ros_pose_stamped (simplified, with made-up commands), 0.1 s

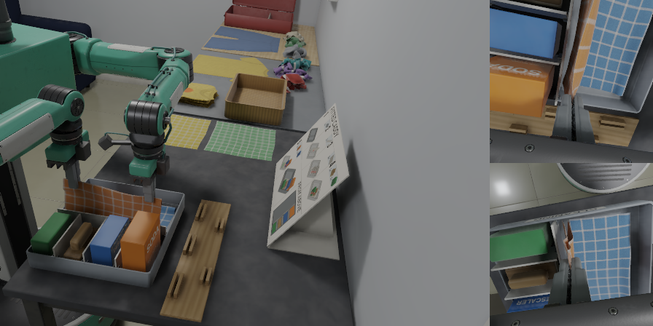R 371 -185 944, 1 0 -100, -14 99 -1, 2. L 560 -164 944, 0 1 -100, -13 99 1, 2. Base. Camera 911 -823 1523, -16 83 -53, 96 26 11
right_pose: {position: {x: 0.3714, y: -0.1849, z: 0.9442}, orientation: {x: -0.069, y: 0.998, z: -0.003, w: 0.003}}
right_gripper: {position: 0.0019}
left_pose: {position: {x: 0.5602, y: -0.1636, z: 0.9445}, orientation: {x: -0.067, y: 0.998, z: 0.004, w: 0.002}}
left_gripper: {position: 0.0018}
base: {forward: 0.0000, left: 0.0000, turn_left: 0.000}

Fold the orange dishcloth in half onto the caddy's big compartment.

right_pose: {position: {x: 0.3724, y: -0.1924, z: 0.9442}, orientation: {x: -0.069, y: 0.998, z: -0.002, w: 0.003}}
right_gripper: {position: 0.0000}
left_pose: {position: {x: 0.5609, y: -0.1720, z: 0.9444}, orientation: {x: -0.067, y: 0.998, z: 0.003, w: 0.002}}
left_gripper: {position: 0.0032}
base: {forward: 0.0000, left: 0.0001, turn_left: 0.000}
